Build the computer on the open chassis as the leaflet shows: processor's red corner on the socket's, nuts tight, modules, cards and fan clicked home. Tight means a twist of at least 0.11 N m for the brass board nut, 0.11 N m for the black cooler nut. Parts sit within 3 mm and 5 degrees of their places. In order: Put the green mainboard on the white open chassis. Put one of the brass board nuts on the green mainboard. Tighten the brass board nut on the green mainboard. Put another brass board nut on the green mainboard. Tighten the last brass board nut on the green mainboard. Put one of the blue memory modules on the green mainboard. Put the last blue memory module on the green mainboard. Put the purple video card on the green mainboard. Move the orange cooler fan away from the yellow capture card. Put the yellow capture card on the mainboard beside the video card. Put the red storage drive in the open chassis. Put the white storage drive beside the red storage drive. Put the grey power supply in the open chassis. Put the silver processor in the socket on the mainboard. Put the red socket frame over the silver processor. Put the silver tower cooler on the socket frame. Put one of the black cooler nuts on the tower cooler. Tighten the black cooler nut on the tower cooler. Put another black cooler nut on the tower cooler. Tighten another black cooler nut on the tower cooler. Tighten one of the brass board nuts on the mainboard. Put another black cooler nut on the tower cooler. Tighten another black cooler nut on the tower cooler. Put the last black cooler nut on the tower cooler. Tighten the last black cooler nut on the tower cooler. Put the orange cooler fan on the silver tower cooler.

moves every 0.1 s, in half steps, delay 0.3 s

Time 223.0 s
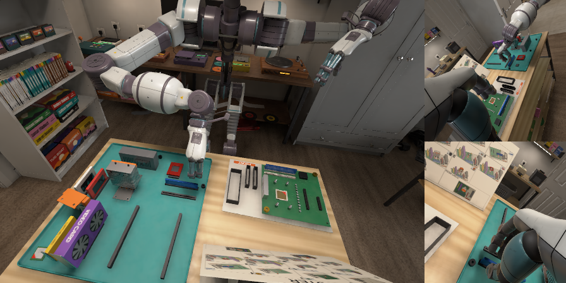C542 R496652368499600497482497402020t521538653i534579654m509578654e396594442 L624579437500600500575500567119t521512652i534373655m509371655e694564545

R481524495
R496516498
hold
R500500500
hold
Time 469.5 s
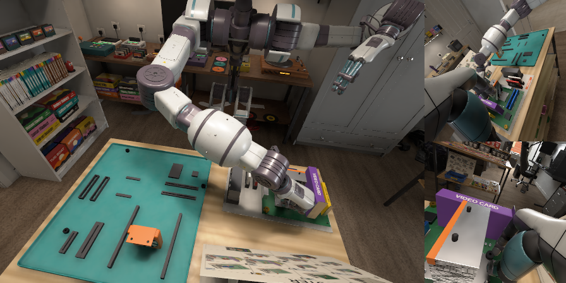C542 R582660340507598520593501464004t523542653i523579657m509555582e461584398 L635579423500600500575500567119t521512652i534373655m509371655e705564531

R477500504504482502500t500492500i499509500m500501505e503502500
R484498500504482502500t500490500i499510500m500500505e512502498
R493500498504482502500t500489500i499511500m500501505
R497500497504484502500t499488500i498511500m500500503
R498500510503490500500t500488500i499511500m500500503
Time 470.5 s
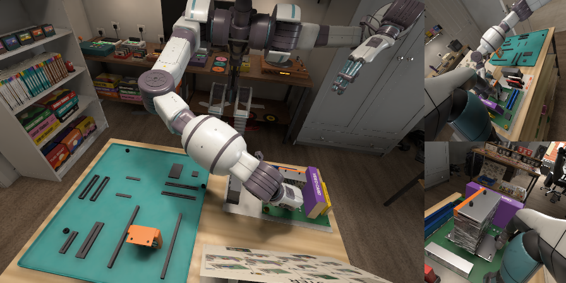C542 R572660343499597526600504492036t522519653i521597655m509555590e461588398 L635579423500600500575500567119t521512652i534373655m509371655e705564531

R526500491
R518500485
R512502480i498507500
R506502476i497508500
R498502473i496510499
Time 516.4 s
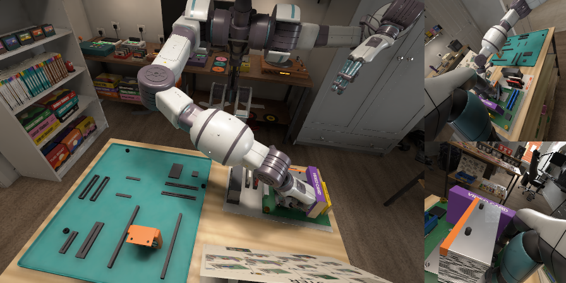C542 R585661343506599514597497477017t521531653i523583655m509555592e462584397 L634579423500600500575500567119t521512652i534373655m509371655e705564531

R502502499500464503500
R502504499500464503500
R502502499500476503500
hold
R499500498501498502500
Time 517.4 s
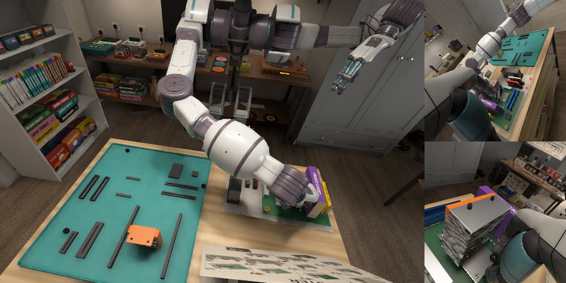C542 R585661342498599513598499522015t522533653i523583655m509555593e478590396 L634579423500600500575500567119t521512652i534373655m509371655e705564531

Rt500505500i501494500
Rt500505500i500499500
Rt500505500
Rt500505500
Rt501506500
Rt501506500
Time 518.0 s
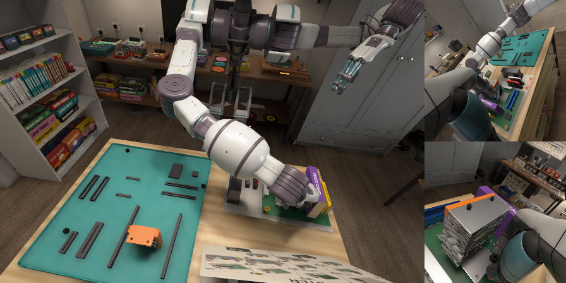C542 R586661342498599513598499522008t521539654i523580655m509555593e478590396 L635579423500600500575500567119t521512652i534373655m509371655e705564531

Rt501506499i500499499
Rt501507499
Rt502507499
Rt502506500i500499500
Rt502506500i499500500
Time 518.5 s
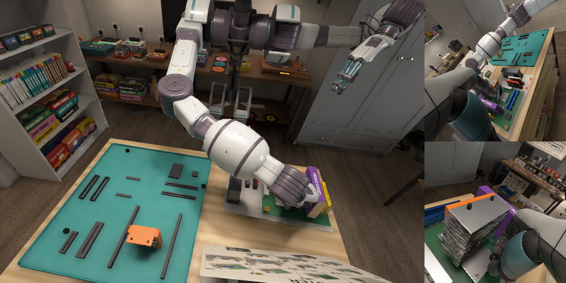C542 R585661342498599513598499522003t520544654i523581655m509555593e478590396 L634579423500600500575500567119t521512652i534373655m509371655e705564531

Rt502505498i500496499m500500499
Rt503510496i502490497m500500496
Rt504516494i503484496
R501500502t504516494i502485496m500500496
Rm500500496
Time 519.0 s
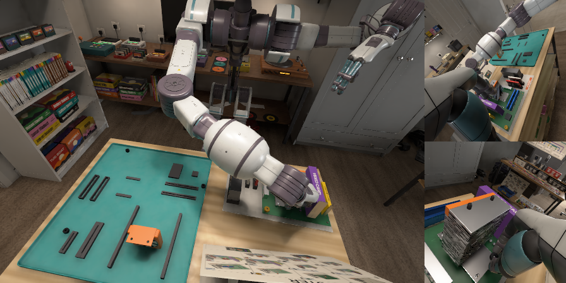C542 R585661342498599513598499522000t519547654i523581655m509555593e478590396 L634579423500600500575500567119t521512652i534373655m509371655e705564531

Rm500500496
R501498502m500500496
Rt505515495m500500496
R503500503
R503500503500506500500m500500496
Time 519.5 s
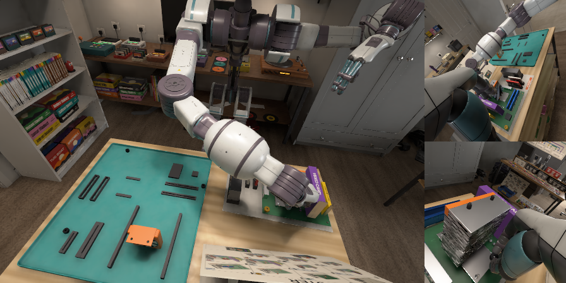C542 R585662342498599513598499522000t518548653i523579654m509555586e478590396 L634579423500600500575500567119t521512652i534373655m509371655e705564531

R501498502500516500500e479490500
R500498503500516500500m500500497
R500500503500512500500
R501500502500508500500t507515495m500501498
R500500500500496500500
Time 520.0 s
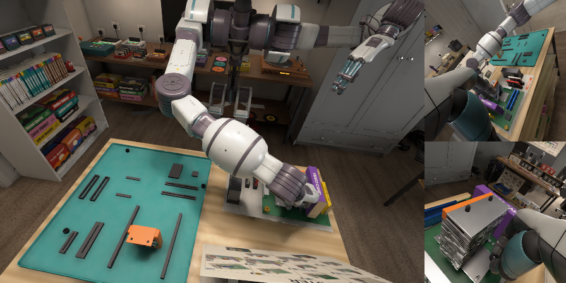C542 R586662342499599513599499515000t518548653i523578654m509555581e476589396 L634579423500600500575500567119t521512652i534373655m509371655e705564531

hold
hold
hold
hold
R501500502500512500500
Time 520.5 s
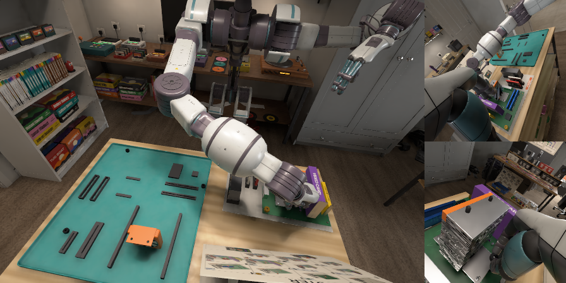C542 R586662342499599512599500514000t517548653i523578654m509556578e475589396 L635579423500600500575500567119t521512652i534373655m509371655e705564531

R501500502500524500500
R500500503502528499500t509516495
R500500503502528499500e467486501
R501500504500528500500
R501500507500528500500
R499500508500528497500
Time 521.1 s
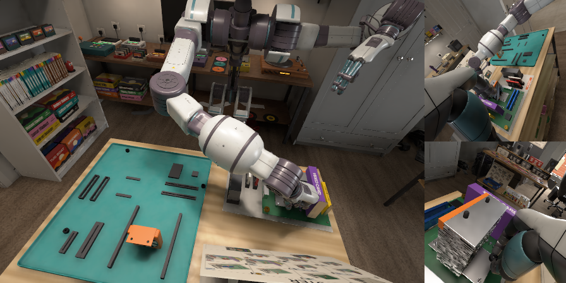C542 R586662342500599513600500501000t516548652i524577654m509556578e471588397 L634579423500600500575500567119t521512652i534373655m509371655e705564531

R499500508500528497500
R501500510502528499500t513514496e480468498
R502500509502528499500
R502498509500528500500
R502498512500528500500
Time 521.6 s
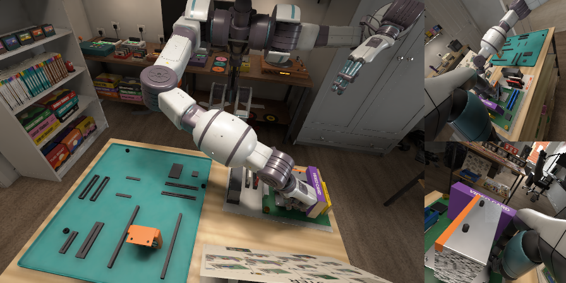C542 R585662342503599512597499476000t514551652i524576654m509556578e464583397 L634579423500600500575500567119t521512652i534373655m509371655e705564531

R503498513502528499500
R503498513502524499500t515510497i501488496
R506500513502516499500e500476497
Rt507509497i502488496e503486497
hold
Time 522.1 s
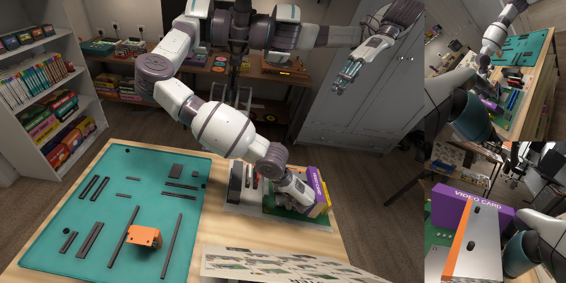C542 R585662341506599510586500449000t515556650i524575654m509556578e461572396 L634579422500600500575500567119t521512652i534373655m509371655e705564531

hold
R507486512
R506474510
R506470510
R502478509t506505499i501494499
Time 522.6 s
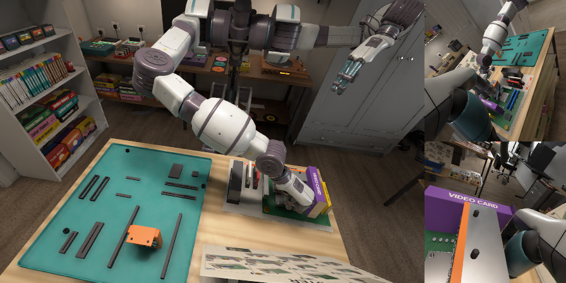C542 R585662342507599510583500445000t515556650i524575654m509556578e461570395 L634579422500600500575500567119t521512652i534373655m509371655e705564531

R501486502t505506498i501493498
Rt504491503i499508502m500499504
Rt504494503i499504502m499499515
Ri499502502m499499514
hold
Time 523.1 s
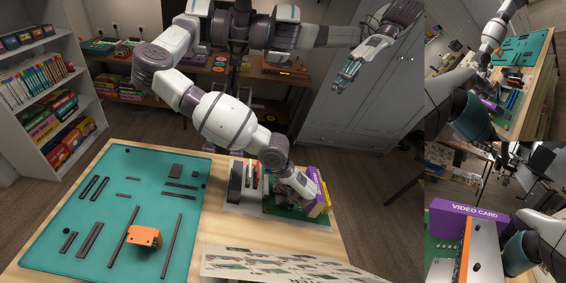C542 R586656343507599510584499446000t518557650i525571653m509556578e460567395 L635579423500600500575500567119t521512652i534373655m509371655e705564531

Ri500495500
Ri501495500
Ri501495500
R499502498500498500500i501495500
Ri501495500
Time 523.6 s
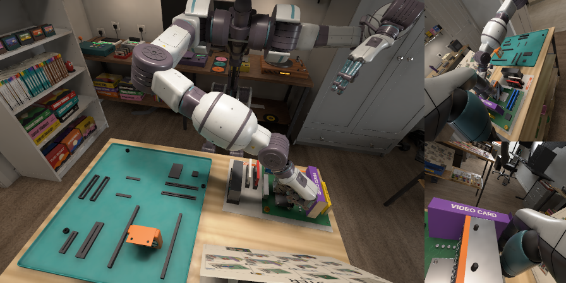C542 R586656343507599510584500446000t522551653i524573655m508555593e460567395 L634579423500600500575500567119t521512652i534373655m509371655e705564531

Rt500506498i500494498m500500499
R500498500t501512496i502488495m500500496
Rt501510497i501491497
Rt500504499i500497499m500500496
Rt501500500i500500499m500500499
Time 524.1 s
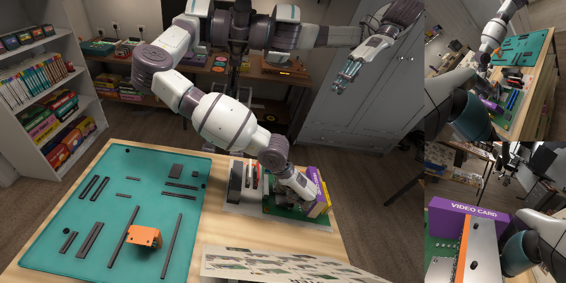C542 R585657343507599510584500446000t522551653i525567656m508555593e460568395 L634579423500600500575500567119t521512652i534373655m509371655e705564531

Rt500491500i499508500m500500502
Rt500483500i498514500m500500504
Rt500482500i499515500m500500504
Ri499510500
hold
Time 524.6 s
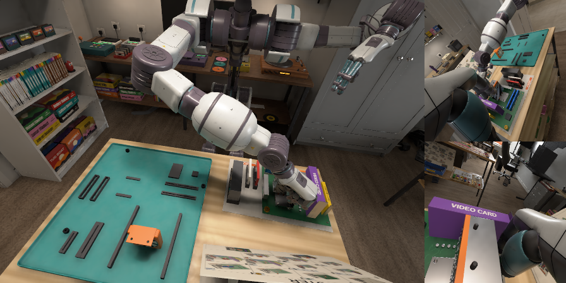C542 R585656343507599510584500446000t521550653i524569655m508555589e460568395 L634579423500600500575500567119t521512652i534373655m509371655e705564531

hold
hold
R500500500500496500500
R500500500500490500500
R499500498500486500500
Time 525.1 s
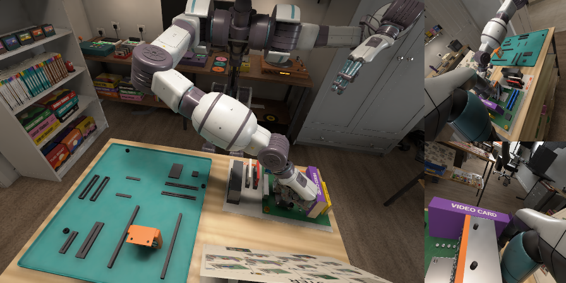C542 R585656343507599510584500446016t521533653i523583655m508555593e460568395 L634579423500600500575500567119t521512652i534373655m509371655e705564531

R500500497502484499500
R502502499503484500500
R502502499503482500500
R502500499503482500500e508520501
R500502500503482500500
